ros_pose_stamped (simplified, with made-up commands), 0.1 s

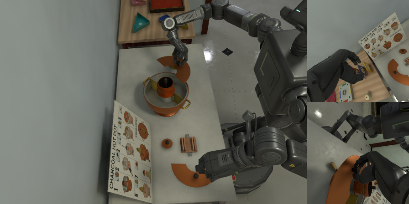R 433 -303 936, 24 44 -87, -88 48 0, 17, tips 15 30 124, 24 64 126, 6 62 125, -10 43 56, -22 42 51. L 398 421 1202, 0 0 -100, -100 0 0, 36, tips 15 -21 124, 24 -72 126, 6 -73 125, -10 -40 65, -21 -39 59. Base. Camera 547 658 1932, 3 -57 -82, -100 3 -6
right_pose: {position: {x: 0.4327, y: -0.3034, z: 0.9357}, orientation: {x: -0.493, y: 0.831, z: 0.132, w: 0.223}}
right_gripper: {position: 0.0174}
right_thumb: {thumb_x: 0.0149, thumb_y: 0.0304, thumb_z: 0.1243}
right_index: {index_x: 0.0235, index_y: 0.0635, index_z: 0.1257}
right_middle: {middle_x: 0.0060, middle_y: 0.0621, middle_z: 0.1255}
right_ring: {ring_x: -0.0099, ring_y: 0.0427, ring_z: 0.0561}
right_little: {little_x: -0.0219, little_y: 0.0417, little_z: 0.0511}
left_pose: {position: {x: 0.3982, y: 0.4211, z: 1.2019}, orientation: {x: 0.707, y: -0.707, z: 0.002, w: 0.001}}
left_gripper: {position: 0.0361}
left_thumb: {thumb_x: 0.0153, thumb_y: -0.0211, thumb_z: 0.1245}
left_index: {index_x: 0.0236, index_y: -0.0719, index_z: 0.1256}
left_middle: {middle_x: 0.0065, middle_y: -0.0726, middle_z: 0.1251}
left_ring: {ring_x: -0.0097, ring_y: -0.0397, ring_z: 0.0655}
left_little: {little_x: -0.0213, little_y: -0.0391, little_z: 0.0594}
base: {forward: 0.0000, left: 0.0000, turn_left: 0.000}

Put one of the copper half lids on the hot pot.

right_pose: {position: {x: 0.4413, y: -0.2579, z: 0.9279}, orientation: {x: -0.550, y: 0.794, z: 0.147, w: 0.213}}
right_gripper: {position: 0.0028}
right_thumb: {thumb_x: 0.0155, thumb_y: 0.0515, thumb_z: 0.1173}
right_index: {index_x: 0.0217, index_y: 0.0521, index_z: 0.1223}
right_middle: {middle_x: 0.0056, middle_y: 0.0513, middle_z: 0.1207}
right_ring: {ring_x: -0.0100, ring_y: 0.0430, ring_z: 0.0561}
right_little: {little_x: -0.0215, little_y: 0.0417, little_z: 0.0510}
left_pose: {position: {x: 0.3987, y: 0.4216, z: 1.2015}, orientation: {x: 0.707, y: -0.707, z: 0.002, w: 0.001}}
left_gripper: {position: 0.0359}
left_thumb: {thumb_x: 0.0153, thumb_y: -0.0215, thumb_z: 0.1243}
left_index: {index_x: 0.0237, index_y: -0.0715, index_z: 0.1255}
left_middle: {middle_x: 0.0065, middle_y: -0.0727, middle_z: 0.1251}
left_ring: {ring_x: -0.0098, ring_y: -0.0398, ring_z: 0.0649}
left_little: {little_x: -0.0211, little_y: -0.0391, little_z: 0.0594}
